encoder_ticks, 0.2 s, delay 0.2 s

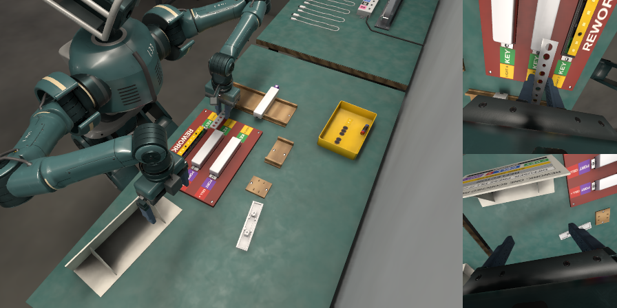R joints 116 51 -96 94 -72 104 -136, 460 -269 994, 0 0 -100, 0 100 0, 110. L joints 110 49 -108 134 -82 78 -2, 312 157 839, -1 -1 -100, -100 -8 1, 24. Torso joints 259. Base. Camera 810 -506 1682, -35 50 -79, 83 56 -1
3372,2630,960,3120,1227,3227,505,110,3299,2601,817,3578,1112,2940,2020,24,259,0,0,2048

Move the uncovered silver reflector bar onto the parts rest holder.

3372,2630,960,3120,1227,3227,505,110,3322,2828,782,3574,1083,3008,1807,18,259,0,0,2048
